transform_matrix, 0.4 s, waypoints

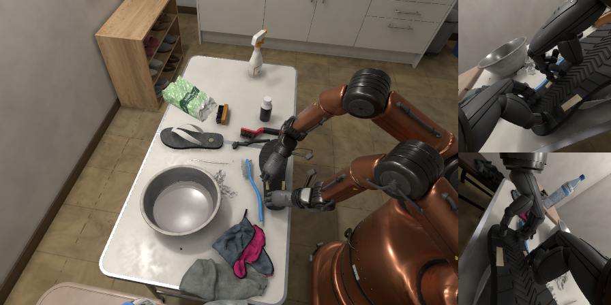R 492 -196 57, 9 12 -99, 50 85 15, 0, tips 18 37 68, 14 40 105, 6 37 63, -8 34 55. L 460 -148 39, 8 -39 -92, -98 -18 -1, 30, tips 13 -18 104, 18 -61 105, 4 -61 105, -10 -61 102. Camera 551 380 947, 10 -61 -79, -98 -17 1
right matrix: -0.862 0.499 0.092 0.492 0.507 0.853 0.121 -0.196 -0.018 0.151 -0.988 0.057; gripper: 0.000; thumb: 0.018 0.037 0.068; index: 0.014 0.040 0.105; middle: 0.006 0.037 0.063; ring: -0.008 0.034 0.055
left matrix: 0.157 -0.984 0.082 0.460 -0.902 -0.177 -0.394 -0.148 0.402 -0.012 -0.915 0.039; gripper: 0.030; thumb: 0.013 -0.018 0.104; index: 0.018 -0.061 0.105; middle: 0.004 -0.061 0.105; ring: -0.010 -0.061 0.102

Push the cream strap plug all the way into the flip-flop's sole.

right matrix: -0.862 0.498 0.092 0.493 0.506 0.854 0.120 -0.210 -0.018 0.150 -0.988 0.104; middle: 0.005 0.036 0.063
left matrix: 0.156 -0.985 0.078 0.459 -0.903 -0.174 -0.394 -0.147 0.401 -0.009 -0.916 0.040; gripper: 0.035; thumb: 0.013 -0.017 0.105; middle: 0.003 -0.064 0.106
